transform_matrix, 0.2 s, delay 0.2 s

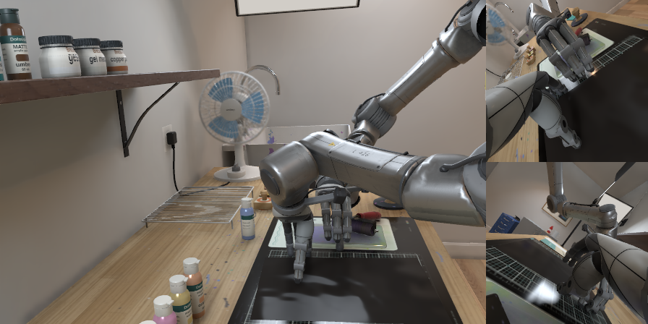R 449 147 54, -4 64 -77, -5 76 64, 45, tips 14 20 134, 25 82 135, 6 81 135, -11 82 131. L 523 201 25, 0 6 -100, -6 100 6, 102, tips 9 7 134, 25 -110 136, 7 -113 135, -11 -110 131. Camera 445 988 406, 22 -95 -21, -97 -21 -7
right matrix: -0.998 -0.048 -0.035 0.449 -0.060 0.764 0.642 0.147 -0.004 0.643 -0.766 0.054; gripper: 0.045; thumb: 0.014 0.020 0.134; index: 0.025 0.082 0.135; middle: 0.006 0.081 0.135; ring: -0.011 0.082 0.131
left matrix: -0.998 -0.055 -0.005 0.523 -0.056 0.997 0.057 0.201 0.002 0.057 -0.998 0.025; gripper: 0.102; thumb: 0.009 0.007 0.134; index: 0.025 -0.110 0.136; middle: 0.007 -0.113 0.135; ring: -0.011 -0.110 0.131

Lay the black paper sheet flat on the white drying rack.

right matrix: -0.998 -0.048 -0.035 0.449 -0.060 0.765 0.642 0.147 -0.004 0.643 -0.766 0.053; gripper: 0.046; thumb: 0.014 0.020 0.135; index: 0.025 0.082 0.136; middle: 0.006 0.082 0.135; ring: -0.011 0.083 0.131
left matrix: -0.999 -0.053 -0.009 0.522 -0.054 0.997 0.063 0.206 0.005 0.063 -0.998 0.023; gripper: 0.085; thumb: 0.010 -0.008 0.135; index: 0.025 -0.104 0.138; middle: 0.007 -0.108 0.136; ring: -0.011 -0.106 0.131
